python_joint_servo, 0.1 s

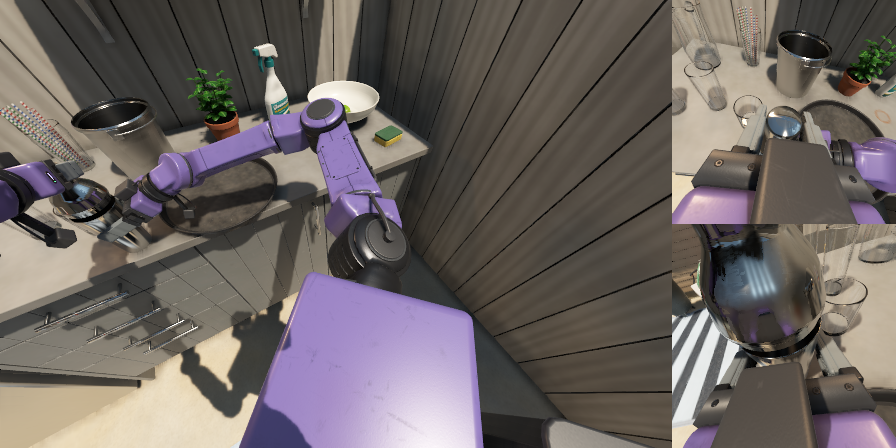R joints 112 65 57 98 143 16 123, 655 -239 92, 70 60 -39, 65 -76 0, 78. L joints 109 -10 81 52 76 36 -159, 658 -243 228, 64 -64 -43, -71 -70 0, 48. Torso joints 702. Camera 70 -72 501, 16 -58 -80, -96 -27 0
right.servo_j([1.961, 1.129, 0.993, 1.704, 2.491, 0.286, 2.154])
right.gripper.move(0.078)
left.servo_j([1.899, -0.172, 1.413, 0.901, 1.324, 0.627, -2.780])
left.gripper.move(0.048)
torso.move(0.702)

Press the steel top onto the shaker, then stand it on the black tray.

right.servo_j([1.961, 1.127, 0.991, 1.702, 2.489, 0.287, 2.155])
right.gripper.move(0.069)
left.servo_j([1.895, -0.175, 1.413, 0.894, 1.326, 0.625, -2.785])
left.gripper.move(0.038)
